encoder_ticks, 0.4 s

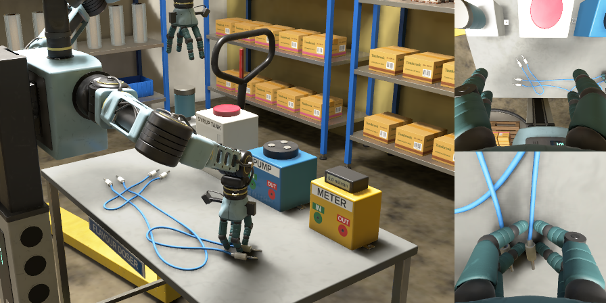R joints 84 98 -115 123 73 -64 -1, 305 -409 815, -1 0 -100, 87 49 -1, 5, tips 19 -10 131, 19 12 131, -19 15 131, -19 -15 131. L joints 135 18 -112 73 -48 98 -40, 476 80 1209, 0 0 -100, 0 -100 0, 112, tips 19 66 131, 19 -66 131, -19 -66 131, -19 66 131. Torso joints 698. Base. Camera -508 -1514 1568, 55 76 -34, 81 -58 -1
3003,3167,745,3445,2877,1314,2034,5,19,-10,131,19,12,131,-19,15,131,-19,-15,131,3589,2252,773,2884,1505,3160,1592,112,19,66,131,19,-66,131,-19,-66,131,-19,66,131,698,0,0,2048

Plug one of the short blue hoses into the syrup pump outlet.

3001,3163,742,3439,2880,1320,2030,0,19,-2,131,19,6,131,-19,16,131,-19,-16,131,3588,2249,773,2880,1505,3162,1591,112,19,66,131,19,-66,131,-19,-66,131,-19,66,131,697,0,0,2048
